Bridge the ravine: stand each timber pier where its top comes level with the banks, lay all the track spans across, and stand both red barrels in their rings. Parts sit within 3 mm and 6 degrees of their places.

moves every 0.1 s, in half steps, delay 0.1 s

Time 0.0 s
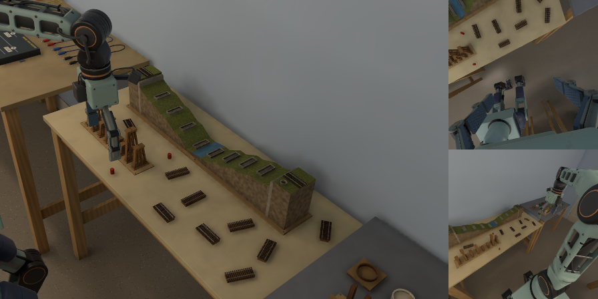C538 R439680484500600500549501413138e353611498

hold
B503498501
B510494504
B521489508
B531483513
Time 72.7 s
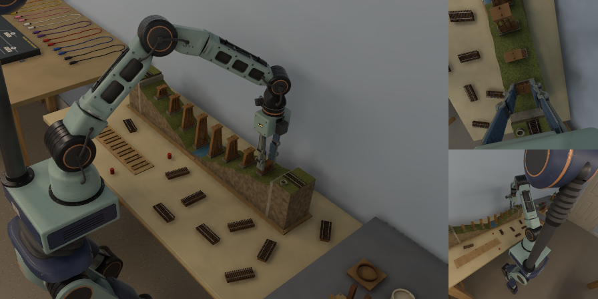C538 R547740547500600500577500564037e467636537

hold
hold
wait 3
R500476500
R502450497500502500497e487490499
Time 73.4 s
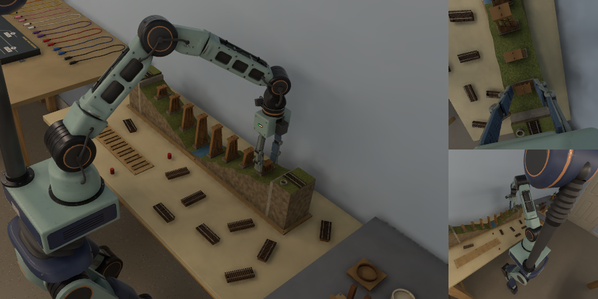C538 R547740547500600500577500564054e467636537

R517436480502508501500e495494492
R535440458502516501497
R555456430504524500500
R563474414504530500497
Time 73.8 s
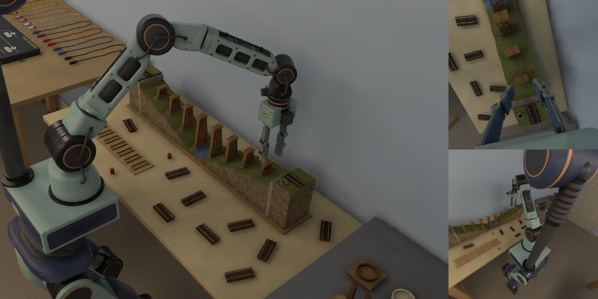C538 R551728543500600501581500559048e467634535

R563494410506532499500
R563504414506534499496
R562508419506536499500
R562514426507536497500
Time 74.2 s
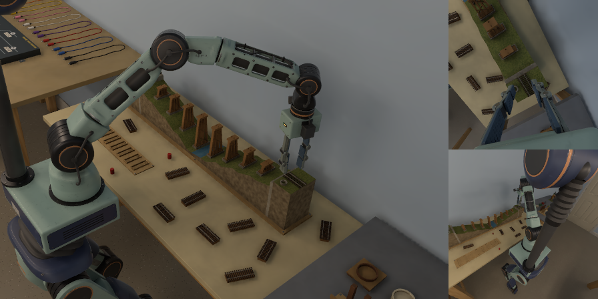C538 R564725524501600505592498538041e477641526

R564526434505536496500
R568538443505536496500
R570558466505536496500
R567572487503534495500
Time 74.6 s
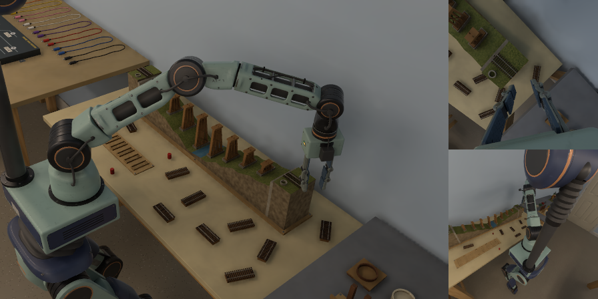C538 R578730510504600508599495511041e489654517

R554586503503534495500
R542594512503532495500
R527598514503528495500e514546516
R518598513503522495500e509536520
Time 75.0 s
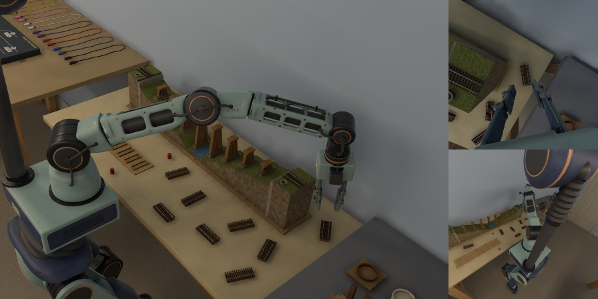C538 R590748508508599509599493486041e498672513

R509580508502514497500
R503556502
R500528500
R500508500
